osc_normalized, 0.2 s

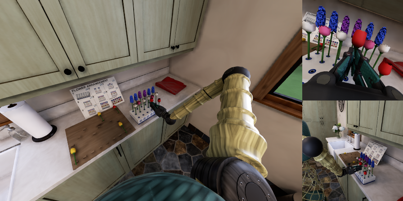R 711 -424 137, 99 13 0, 13 -99 -1, 5. Base. Camera 122 -47 769, 65 -41 -64, -53 -85 0

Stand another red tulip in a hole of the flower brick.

[0.003, 0.000, -0.045, -0.003, -0.006, 0.000, 1.00, 0.000, 0.000, 0.000]
